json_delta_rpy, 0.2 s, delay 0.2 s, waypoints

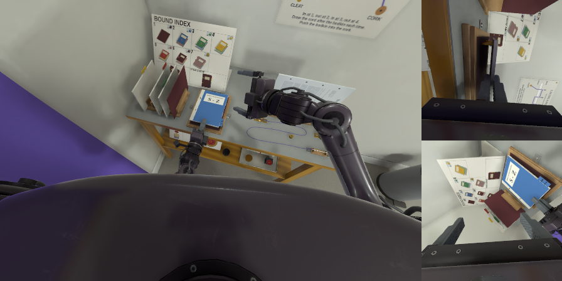R 502 -66 280, 67 56 -50, -60 0 -80, 110. L 517 66 42, 98 -20 -5, 5 -2 100, 5. Base. Camera 114 4 707, 42 3 -91, 8 -100 0

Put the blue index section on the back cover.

{"right": {"position": {"x": 0.0, "y": 0.3, "z": 0.0}, "rotation": {"roll": 0.4, "pitch": 0.5, "yaw": -0.6}}, "left": {"position": {"x": 0.1, "y": 0.4, "z": -5.4}, "rotation": {"roll": -0.1, "pitch": -0.1, "yaw": 0.1}, "grip": 0.00}, "base": {"forward": -0.2, "left": 0.0, "turn_left": 0.0}}
